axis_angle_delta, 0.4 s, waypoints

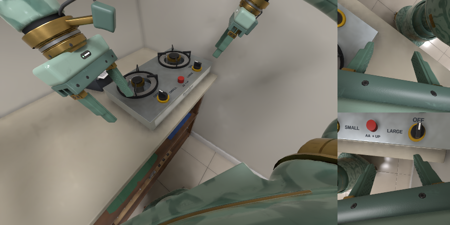R 513 -364 214, 25 28 -93, 74 -68 -1, 70. L 378 11 212, -23 -28 -93, -80 61 2, 70. Base. Camera 177 -28 406, 55 -23 -80, -38 -93 0

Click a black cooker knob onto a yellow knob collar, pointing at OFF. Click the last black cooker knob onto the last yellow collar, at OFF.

done
